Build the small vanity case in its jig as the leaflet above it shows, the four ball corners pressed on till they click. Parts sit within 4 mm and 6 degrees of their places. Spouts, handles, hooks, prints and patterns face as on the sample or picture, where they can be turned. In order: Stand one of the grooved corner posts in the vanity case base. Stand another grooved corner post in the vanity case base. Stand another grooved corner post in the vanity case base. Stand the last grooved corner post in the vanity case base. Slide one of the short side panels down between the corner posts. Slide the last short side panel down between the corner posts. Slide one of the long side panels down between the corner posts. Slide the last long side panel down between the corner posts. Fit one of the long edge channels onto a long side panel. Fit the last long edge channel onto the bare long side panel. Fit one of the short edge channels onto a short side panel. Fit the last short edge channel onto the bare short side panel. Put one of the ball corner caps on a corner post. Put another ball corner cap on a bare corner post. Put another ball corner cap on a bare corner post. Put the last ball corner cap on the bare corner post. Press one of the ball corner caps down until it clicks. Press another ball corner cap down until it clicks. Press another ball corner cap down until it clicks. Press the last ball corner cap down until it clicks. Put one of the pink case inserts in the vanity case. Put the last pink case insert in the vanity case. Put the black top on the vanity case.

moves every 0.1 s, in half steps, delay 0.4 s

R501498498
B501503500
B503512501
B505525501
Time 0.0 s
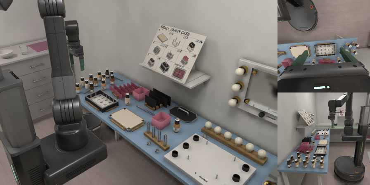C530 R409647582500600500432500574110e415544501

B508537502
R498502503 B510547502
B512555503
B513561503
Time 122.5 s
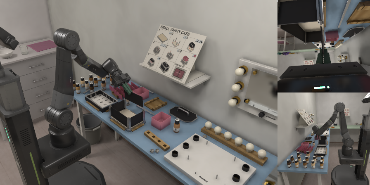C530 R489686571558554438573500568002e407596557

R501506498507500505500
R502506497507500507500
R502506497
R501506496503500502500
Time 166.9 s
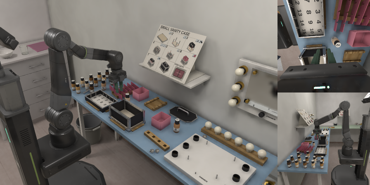C530 R469694595507600497571497570023e400593545

R492500609506498499500
R492500609504496501500
R492500609504496501500
R491500608504498501500
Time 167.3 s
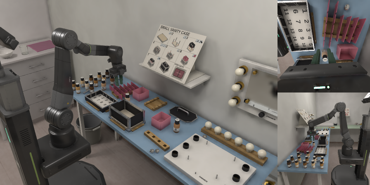C530 R468694615507600499571496571023e405596557

R491498608504498501500
R491500608506498499500
R492504609506498499500
R491508608507496500500
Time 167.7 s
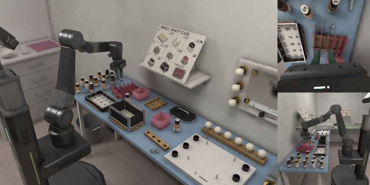C530 R466694642507600502569494572023e409601571

R492514606507496500500
R492524602
R493538598503498500500
R494554581
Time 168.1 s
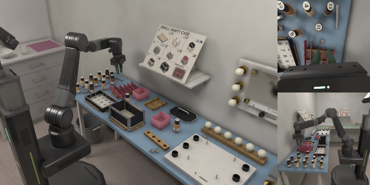C530 R464695666507600505568492573023e411609587

R495564560
R497558532
R499542512
R500518500
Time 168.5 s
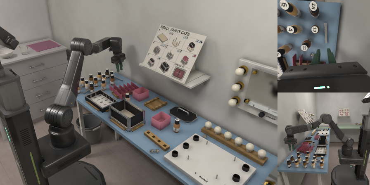C530 R463700685507600507567490574023e414622603

R501504498
hold
hold
R500498497
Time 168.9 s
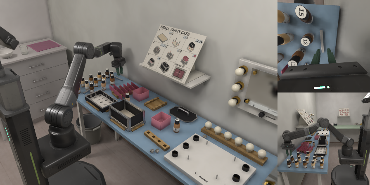C530 R462713694507599507566490574023e415631611

hold
R498496496
R499496494
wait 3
R500514497497502505500
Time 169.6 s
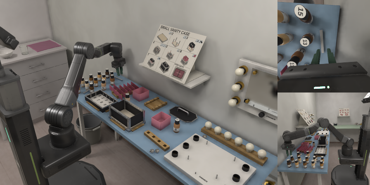C530 R462713694507599508566490574023e415631611

R498530499492504509500
R498542499490504510500
R497542498492504509500
R497536498494502505500
R498528499
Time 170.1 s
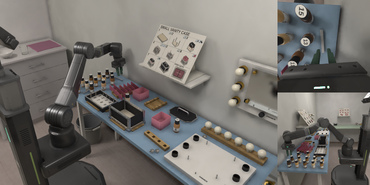C530 R462713694507599508566490574023e415632612

R498514499
R501502498
R501498498
hold
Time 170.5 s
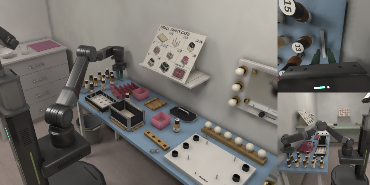C530 R462723694500600500569500572023e418639616

R500498497500500500477
hold
hold
hold
hold
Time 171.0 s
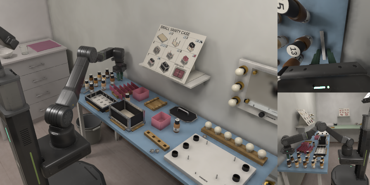C530 R462725694500600500569500572023e418640617

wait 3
R498480499
R500460497
R502436494
R505420486
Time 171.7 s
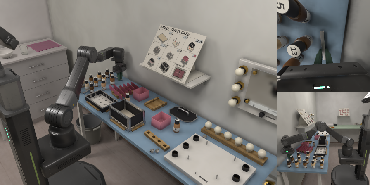C530 R462725694500600500569500572010e418640617

R507410469
R511408449500498500500
R518422429500486500500
R523440414500474500500
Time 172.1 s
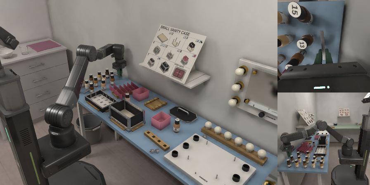C530 R462716693500600500569500572010e417637615

R526460403500466500500
R526472396499462502500
R525486393499464502500
R528494393500470500500
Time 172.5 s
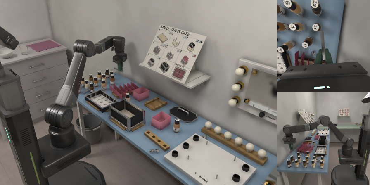C530 R464700684500600500566500575010e417626606

R528498393500474500500
R528496393500474500500
R527498395500470500500
R527498395498466499500
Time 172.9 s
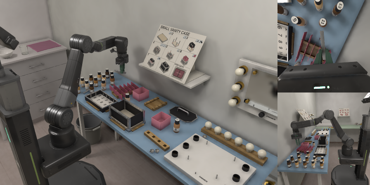C530 R470694660499600500542500591010e417613590

R530498394498466499500
R530498394500468500500
R530498394500470500500
R529498396498470499500
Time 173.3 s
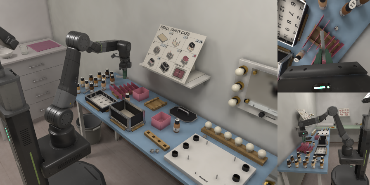C530 R476694638499600501521500598010e416605576

R529498396498470499500
R528498393498470499500
R528498393500470500500
R529498396499470502500
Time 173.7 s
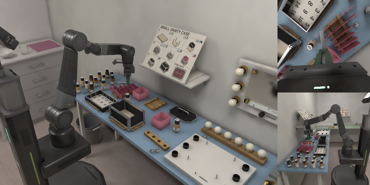C530 R482694618499600501501499600010e416600564

R529498396497470500500
R529498396498468499500
R529500396500464500500
R529502396500458500500
